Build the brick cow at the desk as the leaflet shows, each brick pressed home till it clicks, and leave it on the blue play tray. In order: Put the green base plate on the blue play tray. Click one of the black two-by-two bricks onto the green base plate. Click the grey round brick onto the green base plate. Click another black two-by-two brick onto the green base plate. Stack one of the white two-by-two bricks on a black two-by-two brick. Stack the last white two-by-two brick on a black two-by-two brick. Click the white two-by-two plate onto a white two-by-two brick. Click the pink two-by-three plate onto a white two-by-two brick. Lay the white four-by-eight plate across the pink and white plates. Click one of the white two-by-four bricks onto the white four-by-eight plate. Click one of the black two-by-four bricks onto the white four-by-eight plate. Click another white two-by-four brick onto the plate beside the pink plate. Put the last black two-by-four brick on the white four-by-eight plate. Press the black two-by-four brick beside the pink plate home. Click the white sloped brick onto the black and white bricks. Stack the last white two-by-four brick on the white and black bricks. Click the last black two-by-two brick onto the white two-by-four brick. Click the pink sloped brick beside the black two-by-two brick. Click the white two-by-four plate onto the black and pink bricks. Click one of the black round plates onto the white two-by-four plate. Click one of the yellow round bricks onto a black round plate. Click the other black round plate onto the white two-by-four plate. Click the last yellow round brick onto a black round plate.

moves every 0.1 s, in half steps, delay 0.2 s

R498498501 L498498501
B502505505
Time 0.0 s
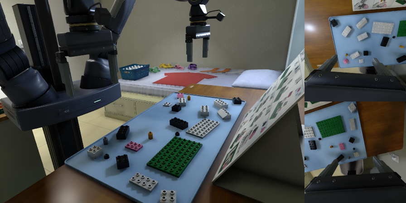C520 R464530369500600500431500427110e393445390 L548531458500600500431500427110e488447503

B508517518
B514531534
B519542545
B519544546
B517538540
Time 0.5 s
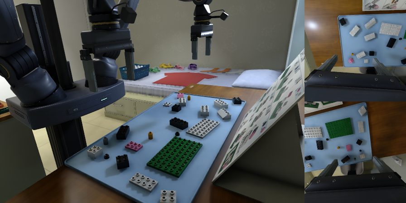C520 R475530374500600500435501424110e404445392 L554530468500600500435501424110e493447509

B511525527
R491498496
hold
hold
hold
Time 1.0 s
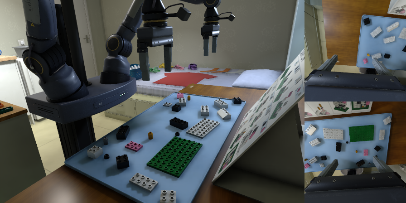C520 R503530392500600500444500417110e429445401 L571531495500600500444500417110e504446528

hold
hold
hold
hold
R501510496500490500500 L488508490500510500460
R504522491500478500500 L475522479500524500460
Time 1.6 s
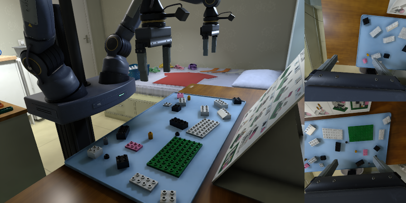C520 R503530392500600500444500417110e429445401 L570531494500600500444500417110e504447528

R506538482500462500500 L457538464500540500460
R509552477500448500500 L443550453500554500500
R511560473500438500500 L432558443500564500500
R512564471500434500500 L430562439500568500460
R514566470502434498500 L428564440500568500461
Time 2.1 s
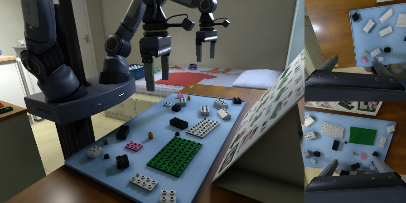C520 R504537389500600500466500406110e432449398 L563538487500600500425500434099e503446527

R514566470502434498500 L430562441498566500500
R512564471500434500500 L430562439498566500500
R513564473500434500500 L430562441500568500500
R514566472500434498500 L428564440500568500500
R514564472500436498500 L432562441498566500500
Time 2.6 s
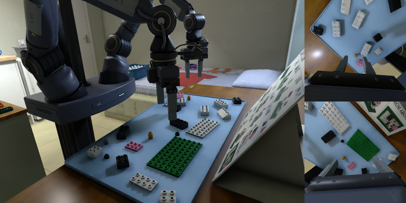C520 R508554381500600501525501403110e439459389 L545555472500600500401500489046e507449522

R513560473500438498500 L435558444498564500500
R511554475500444498500 L440554451500556498500
R508542482498456500500 L450542460500546498500
R506526489498470500500 L465528473500532500500
R501514496500484500500 L483514487
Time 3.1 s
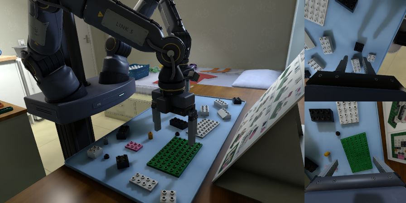C520 R512570374500600501570501429110e445472380 L529570458500600500409500543046e514455509

L495504497498504500500
hold
L498498502500500500500
L498498500
hold
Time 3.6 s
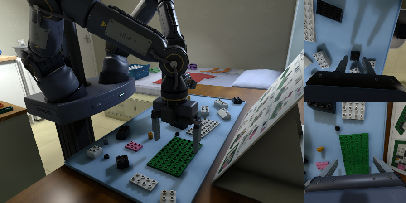C520 R513575372500600501582501443110e446475379 L523575453500600500419500559046e515457504

hold
R498496502
hold
hold
hold
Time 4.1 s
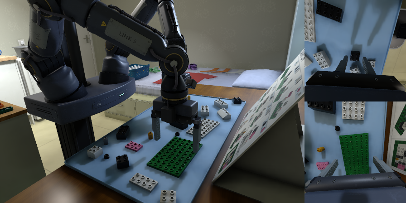C520 R513575372500600501582501443110e446475379 L523575453500600500419500559046e515458504

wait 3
R498512500500498498500
R500526498
R500536498
R500532500498500500500
R498522502
R498512502
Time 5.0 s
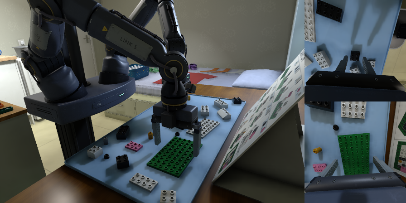C520 R513580372500600501583500444110e447478378 L523575453500600500419500559046e515458504

hold
hold
R498498500500500500460
R498498500500500500460
R498498500500500500460
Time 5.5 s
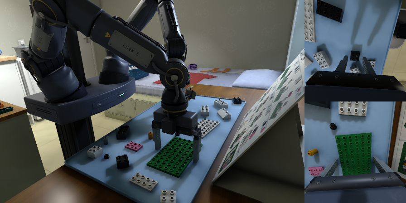C520 R513583372500600500583500443110e449479378 L523575453500600500419500559046e515457504

R498498502500500500460
R498498502500500500460
R498498502500500500490
R500496500500500500490
R498482502500500500490
R497466507
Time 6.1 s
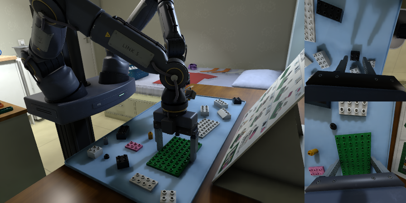C520 R513583372500600500582500443095e449479378 L523575453500600500419500559046e515458504

R495460515
R493466524
R490476537
R485484546
R486490548
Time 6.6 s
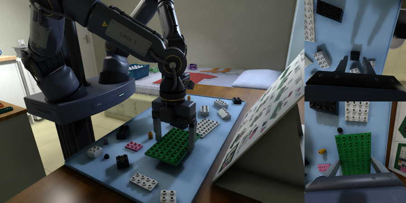C520 R512576375500600500582500443095e447475380 L523575453500600500419500559046e515457504

R485494544
R485496546e497490507
R486498548
R485498552
R484498559
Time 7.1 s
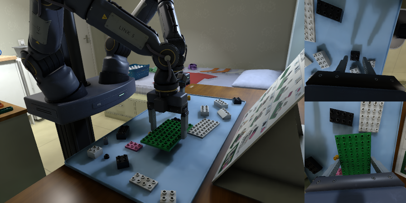C520 R509574387500600500582500443095e445469383 L523575453500600500419500559046e515458504

R479498574500498500500
R473498592
R471498604
R471498604
R474498589
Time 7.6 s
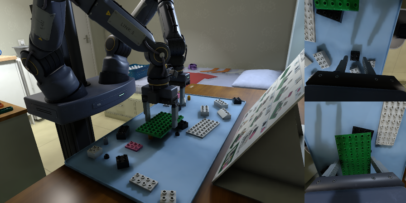C520 R504574404500600500583500444095e447464389 L523575453500600500419500559046e515458504

R478500578
R482504557
R485508544
R489516533
R491524526502498500500
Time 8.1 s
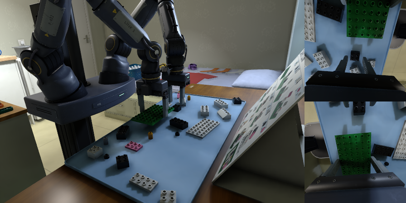C520 R498575427500600500583500444095e451460400 L523575453500600500419500559046e515458504

R494530518
R497532513
R498524509
R499512504
R498502498
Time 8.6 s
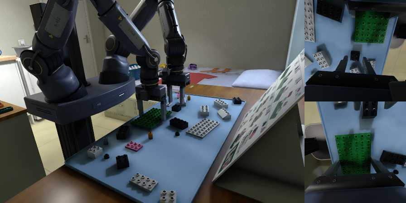C520 R497582432500600501583501445095e456462403 L523575453500600500419500559046e515458504

R498500498
hold
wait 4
L498510500
L498522498
L498526498
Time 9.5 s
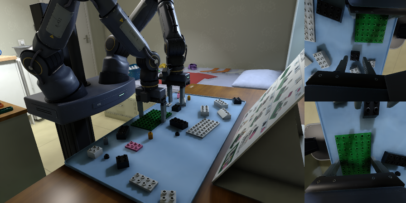C520 R497583432500600500583500445095e457463403 L523575453500600500419500559046e515458504

R498498500500500500512 L500524500
L500518502
R498498500500500500515 L498510500500500500460
L498502500500500500460
L498500500500500500460
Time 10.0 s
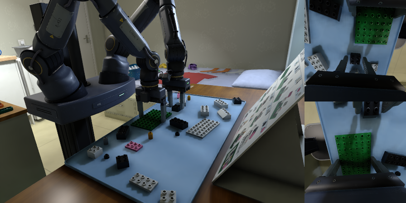C520 R497583432500600500583500445095e457463403 L524581453500600500419500559046e517461501

hold
hold
L498498500500500500469
R498496500
R498482500
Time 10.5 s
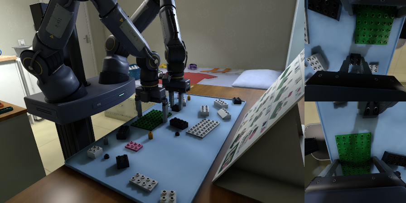C520 R497583432500600500583500445110e457463403 L524582453500600500419500559031e517461501

R496466501500502498460 L498496500
R493456495500506498460 L496484499
R488454492500512500460 L493472497
R480464484500520502500 L489466494
R474478475500528500500 L482468492
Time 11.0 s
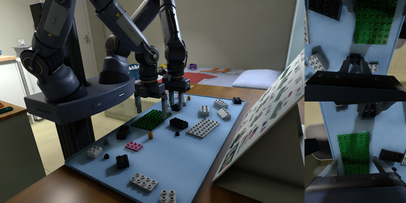C520 R496577432501600500582500443110e453459403 L523580453500600500419500559031e517460501

R463490463500542500460 L466474485500498500500
R453494453500554500460 L450480476500496500500
R446496448498560500460 L438488470500496500500
R443498445500562500500 L434496467500496500500
R443498445500564500500 L441504472500496500500
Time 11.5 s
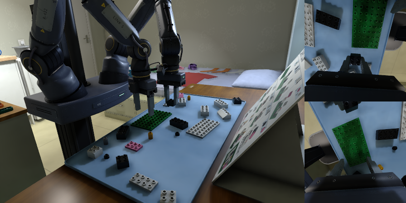C520 R489572424500600500561500421070e443453401 L517573449500600500418500558031e513456501

R443498443500566500500 L455508479
R445498446500564502500 L473516487
R445500446500562502500 L484522493
R445500444500564500500 L493518497
R443498447498564500500
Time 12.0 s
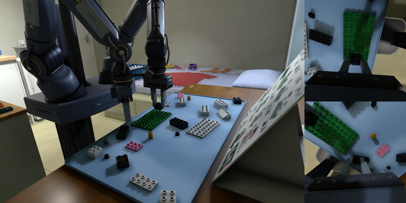C520 R476571411501600500514500401030e432447400 L504574443500600500417500556031e508456492

R448500450498558500500
R453504455500552500500
R466512466500540500500
R477518478500528500500
R488516490
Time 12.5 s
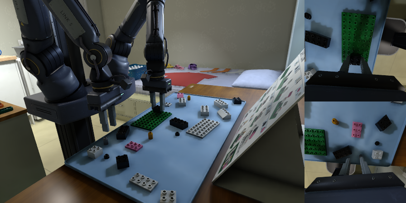C520 R461572396500600500456500410030e423445399 L503577442500600500417500556031e509457490

R493506497498504500500
hold
hold
hold
hold
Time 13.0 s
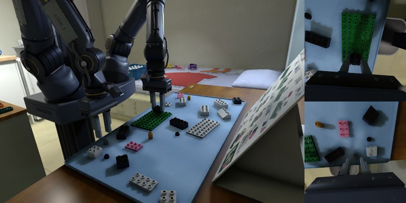C520 R458575393500600500444500417030e424445398 L503577442500600500417500556031e509457490

L498498502
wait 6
L498504500500498500500
L496510501
L496508499
R500500502 L498504498
R500510500 L500502502
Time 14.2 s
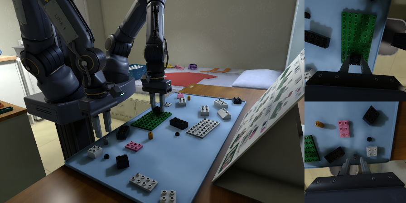C520 R458575393500600500444500417030e424445398 L503578442500600500417500555031e509457490

R500520500 L501502506
R500526500 L501500504
R500524500 L500500500
R500516500500500500500 L498500500
R498508500 L496500501
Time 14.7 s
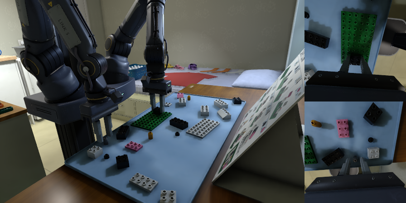C520 R458579393500600500444500417030e428447397 L503579442500600500417500555031e509458489

L497502503
R498500502 L498506502
R500500502 L500512502
L500518502
hold
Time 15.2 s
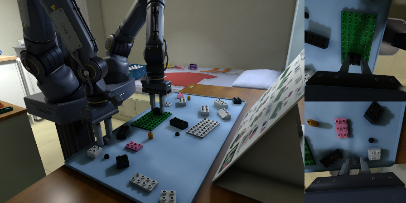C520 R458581392500600500444500417030e431449396 L503579442500600500417500555031e509458489

hold
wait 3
L498506502500500500510
R498498502500500500470 L498500502500500500508
L498498502
hold
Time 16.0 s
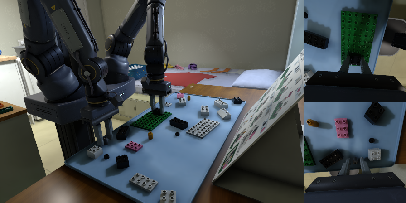C520 R458581392500600500444500417030e431449396 L503580442500600500417500555031e509458488

hold
L498498500
hold
R500496500 L498496500
R502482502 L500482502
R504468507 L505466503
